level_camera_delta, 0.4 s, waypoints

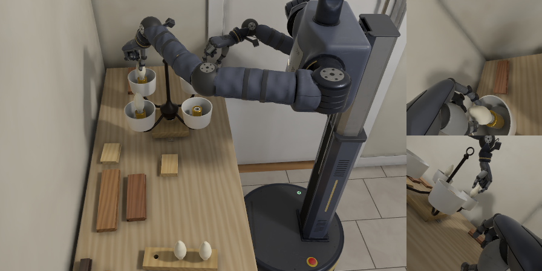R 32 932 1417, -48 85 -23, -77 -53 -36, 32, tips 15 14 124, 15 79 126, 6 44 74, -10 40 66, -21 39 60. L -232 830 1248, 0 100 0, 72 0 -69, 7, tips 3 -32 124, 25 -63 125, 6 -45 70, -10 -42 61, -22 -41 56. Base. Camera 1894, 0 69 72, 100 0 0

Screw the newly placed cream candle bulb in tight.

R500500500t500500500i500500500m500500500r500500500l500500500 L500500500500500500495t494499500i507502500m500500500r500500500l501500499 B500500500
